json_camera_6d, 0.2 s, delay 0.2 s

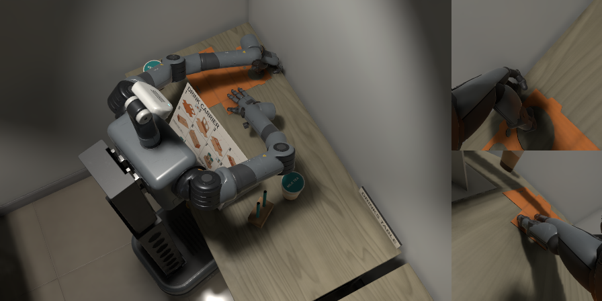R 80 -163 2085, -3 34 94, -54 -80 27, 47, tips 71 88 86, 34 146 93, 6 156 98, -22 148 93. L 190 -353 2140, -8 45 89, -97 17 -17, 26, tips 17 -17 107, 27 -75 108, 6 -44 75, -13 -40 67. Base. Camera 1792, -4 -43 -90
{"right": {"position": [0.080, -0.163, 2.085], "rotation": [-0.841, 0.498, -0.210, -0.540, -0.797, 0.271], "gripper": 0.047, "thumb": [0.071, 0.088, 0.086], "index": [0.034, 0.146, 0.093], "middle": [0.006, 0.156, 0.098], "ring": [-0.022, 0.148, 0.093]}, "left": {"position": [0.190, -0.353, 2.140], "rotation": [0.225, 0.876, -0.427, -0.971, 0.166, -0.171], "gripper": 0.026, "thumb": [0.017, -0.017, 0.107], "index": [0.027, -0.075, 0.108], "middle": [0.006, -0.044, 0.075], "ring": [-0.013, -0.040, 0.067]}, "base": [0.000, 0.000, 0.000]}

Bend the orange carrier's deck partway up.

{"right": {"position": [0.085, -0.159, 2.094], "rotation": [-0.844, 0.499, -0.198, -0.537, -0.785, 0.310], "gripper": 0.046, "thumb": [0.071, 0.086, 0.088], "index": [0.034, 0.146, 0.093], "middle": [0.006, 0.153, 0.101], "ring": [-0.023, 0.147, 0.093]}, "left": {"position": [0.175, -0.345, 2.140], "rotation": [0.225, 0.875, -0.428, -0.970, 0.161, -0.180], "gripper": 0.026, "thumb": [0.017, -0.017, 0.107], "index": [0.026, -0.076, 0.110], "middle": [0.006, -0.044, 0.075], "ring": [-0.013, -0.040, 0.068]}, "base": [0.000, 0.000, 0.000]}
